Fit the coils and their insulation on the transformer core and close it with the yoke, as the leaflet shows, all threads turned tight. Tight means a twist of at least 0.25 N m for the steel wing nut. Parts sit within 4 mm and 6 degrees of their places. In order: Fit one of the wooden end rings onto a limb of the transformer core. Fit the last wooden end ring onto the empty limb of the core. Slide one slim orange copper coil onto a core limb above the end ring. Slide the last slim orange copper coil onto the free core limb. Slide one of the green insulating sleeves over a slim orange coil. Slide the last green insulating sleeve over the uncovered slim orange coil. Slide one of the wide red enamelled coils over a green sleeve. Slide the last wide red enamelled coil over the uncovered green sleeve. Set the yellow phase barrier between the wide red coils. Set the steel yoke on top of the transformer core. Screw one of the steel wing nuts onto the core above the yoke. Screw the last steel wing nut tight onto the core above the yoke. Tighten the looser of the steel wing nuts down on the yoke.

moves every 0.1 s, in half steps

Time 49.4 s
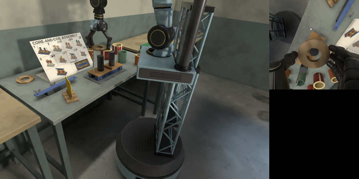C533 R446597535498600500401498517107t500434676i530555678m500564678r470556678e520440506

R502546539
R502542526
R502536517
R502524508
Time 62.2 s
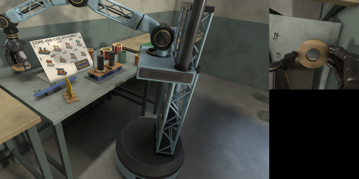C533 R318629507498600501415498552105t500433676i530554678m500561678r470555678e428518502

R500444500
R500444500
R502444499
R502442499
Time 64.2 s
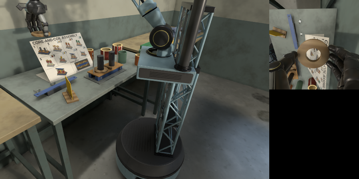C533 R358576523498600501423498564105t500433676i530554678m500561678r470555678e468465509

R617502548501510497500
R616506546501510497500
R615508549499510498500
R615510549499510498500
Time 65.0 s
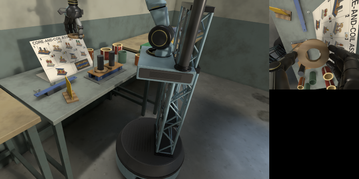C533 R408581543498600501434498575105t500433676i530554678m500561678r470555678e500446510

R613524545501510497500
R611526546501510497500
R611528546499510498500
R611532546499512498500
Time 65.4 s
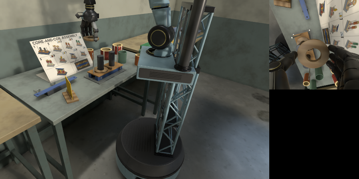C533 R432586553499600501439498580105t500433676i530554678m500561678r470555678e512442510

R609536545502510499500
R606542545502510499500
R601550540501510497500
R588556536501510497500
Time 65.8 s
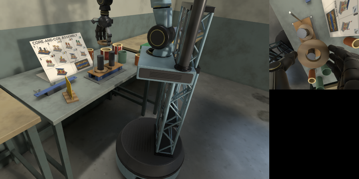C533 R455595562499600501446498584105t500433676i530554678m500561678r470555678e518441512

R568558528500508500500
R546548519500506500500
R523532511
R509518504
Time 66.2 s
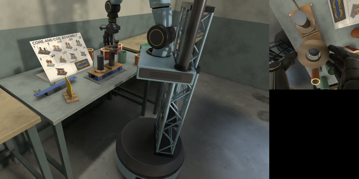C533 R465606567499600501449499586105t500433676i530553678m500561678r470555678e515443517

R503508501
R500504500
hold
R500500500
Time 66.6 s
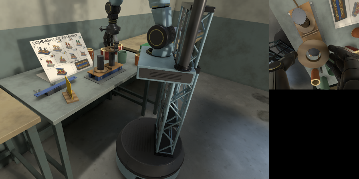C533 R466607567499600501449498586105t500433676i530553678m500561678r470555678e514443518

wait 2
R500500500
R498504501
R498510501
R496516502
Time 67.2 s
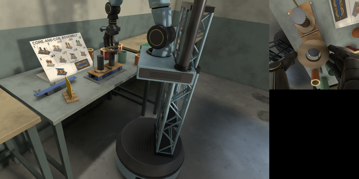C533 R466608567499600501449498586105t500433676i530553678m500561678r470555678e513443519

R499522503
R499528503
R500538500
R498546501e470518533
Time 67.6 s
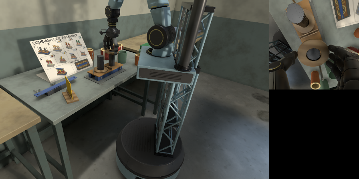C533 R465614567499600501449499586097t500435676i530552678m500556678r470552678e508446522

R498554501t500513500i500494500m500492500r500494500e462524540
R498560505t500507500i500505500m500504500r500505500e457528542
R497560504t500508500e457530540
R497536504t500509500i500506500e474520524
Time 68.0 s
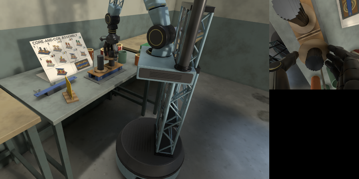C533 R466626567500600501449499586093t500437676i530553678m500553678r470552678e500451531

R498512505t500510500i500503500e491506509
Rt500511500i500501500e501500502
Rt500511500
Rt500512500
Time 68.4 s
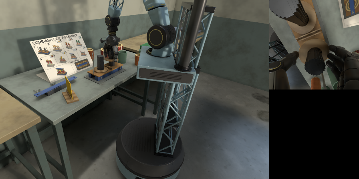C533 R466628567499600501449499586094t500438675i530556678m500555678r470555678e499452532

R500500500500500500500t500513500
Rt500513500
R497500504t500513500
hold
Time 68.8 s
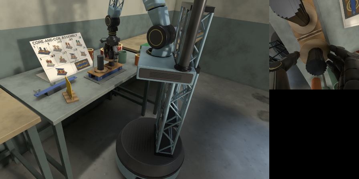C533 R466628566500600500449500586091t500441675i530556678m500555678r470555678e499452532

Rt500512500
hold
Rt500512500
R496502506
R497504508t500513500
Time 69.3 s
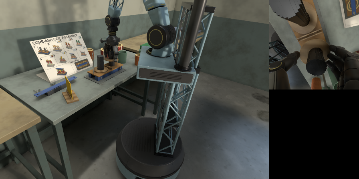C533 R466628566500600500449500586091t500441676i530556678m500555678r470555678e499452532

R496506509
R494508510
R494512510
R494512510
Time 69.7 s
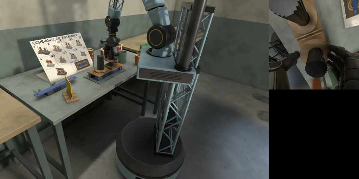C533 R466630566500600500449500586091t500441676i530556678m500555678r470555678e497453534

R492512511
R492508511t500514501
R492506511
R494504510t500515500
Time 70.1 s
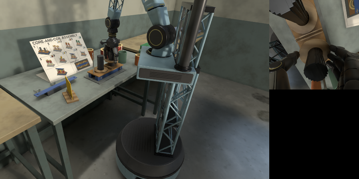C533 R466632566500600500449500586092t500440676i530556678m500555678r470555678e496455535

Rt500517500
hold
R493502508
Rt500518499
hold
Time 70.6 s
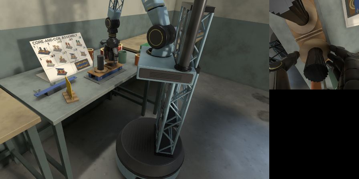C533 R466632566500600500449500586092t500440676i530556678m500556678r470555678e496455535

R493504508t500519499
R494508510
R494512510
R492516511t500519499
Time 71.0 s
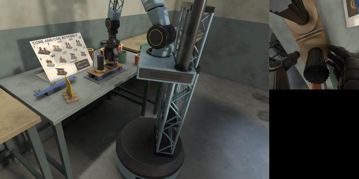C533 R466633566500600499449501586092t500441676i530556678m500556678r470555678e495455536

R491520509
R491522509t500519499
R494522510
R494520510t500519499
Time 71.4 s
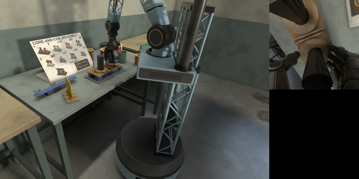C533 R466637566500600499449501586091t500441676i530556678m500556678r470555678e492458539

R494518510t500520499
R492516511
R492516511
R492518511m500499501
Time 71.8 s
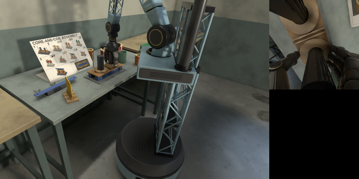C533 R466639566499600501449499586092t500442676i530556678m500556677r470555678e491459540

hold
R492516511
Rm500498503
hold
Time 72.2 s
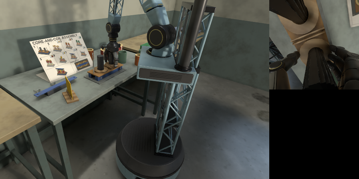C533 R466640566498600502449497586092t500441676i530556678m500556677r470555678e490459540

Rt500521499
hold
Rt500517499i500503500m500502503r500504500
R492512511t500513500i500507500m500506503r500507500
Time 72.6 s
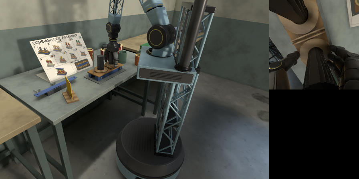C533 R466640566498600503449497586091t500441676i530557678m500556678r470557678e490459540

R494510510t500508501i500510500m500512502r500510500
R494506510t500504501i500511500m500518501r500511500
R496502509t500497502i500511500m500523500r500512500
R496494506t500495502i500509500m500515499r500509500
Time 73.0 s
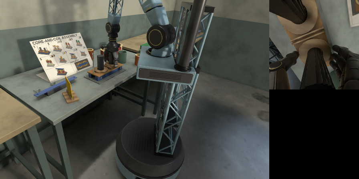C533 R466640567499600501449498586111t500438677i530568678m500572679r470568678e491460540

R497490504t500496501m500504499
R497490504t500492500m500497499
R496492506t500490499
R497492504
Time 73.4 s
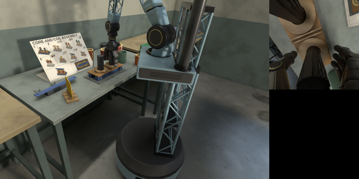C533 R465638568499600501449499586121t500429677i530573678m500574678r470573678e492458539

R497492504t500493499
R498494501t500496499
R498496501t500498499
hold
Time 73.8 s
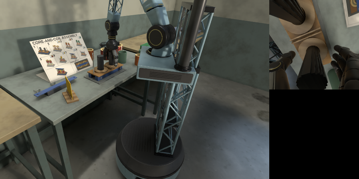C533 R465637568499600501449499586126t500425676i530573678m500574678r470573678e492458539

hold
hold
R500490500t500503500i500498500m500497500r500497500
R500478500t500507500i500495500m500494500r500494500
R502460499t500510500i500491500m500491500r500491500
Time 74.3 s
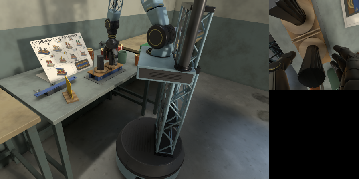C533 R465633568499600501449499586118t500428676i530570678m500570678r470569678e494456537

R502444499t500510500i500489500m500489500r500489500
R500428500t500508500i500489500m500488500r500489500
R500418500t500506500i500490500m500490500r500495500
R500414500t500505500i500496500m500495500r500495500
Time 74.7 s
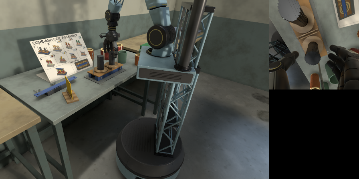C533 R465620568499600501449499586099t500436676i530559678m500558678r470559678e504448527

R502416499t500506500i500496500m500497500r500496500
R507420505t500498500i500499500r500498500
R518424513t500502500i500496500m500495500r500496500
R537440528t500500499i500499500m500499500r500499500
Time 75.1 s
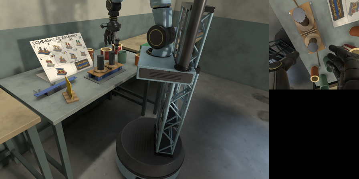C533 R468600570499600501449499586092t500438676i530555678m500554678r470555678e518442516

R557460541t500505500
R575482554i500499500m500499500r500498500
R588500563t500501500i500500499m500501500r500501500
R592514565t500501500i500499500m500499500r500499500
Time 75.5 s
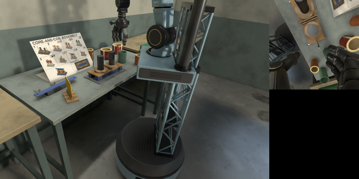C533 R485597582499600500449499586089t500442676i530554678m500554678r470554678e525440516

R593522567t500501500i500501500m500501500r500501500
R592528565
R592534565501500497500
R589540564
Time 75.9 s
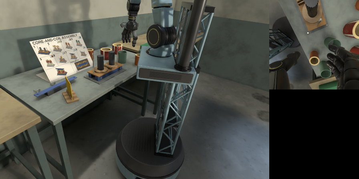C533 R504604595499600500449500586089t500442676i530555678m500554678r470555678e526442525

R587546561
R580556556
R570564549
R553566538
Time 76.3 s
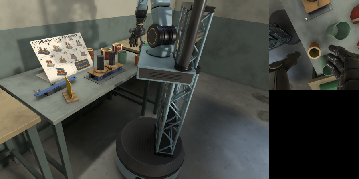C533 R520616607499600500449500586089t500442676i530555678m500555678r470555678e525448542

R536560526
R521542514
R508524507
R501510502
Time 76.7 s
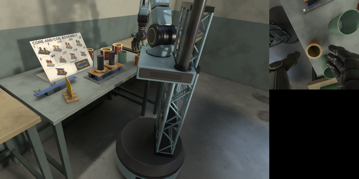C533 R524624609500600500449500586089t500442676i530555678m500555678r470555678e526453552

R500504500
hold
hold
hold
R502504499499498498500
